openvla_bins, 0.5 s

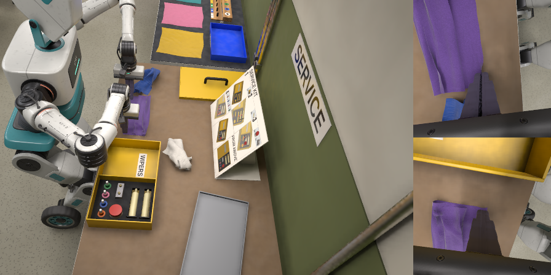R -355 -34 1421, -14 52 84, -99 -7 -12, 0. L -363 -197 1555, -13 67 73, -99 -7 -11, 2. Base. Camera 1131, 13 -63 -77

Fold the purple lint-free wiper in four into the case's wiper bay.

128 127 128 128 128 128 68 128 128 128 128 128 128 0 128 128 128
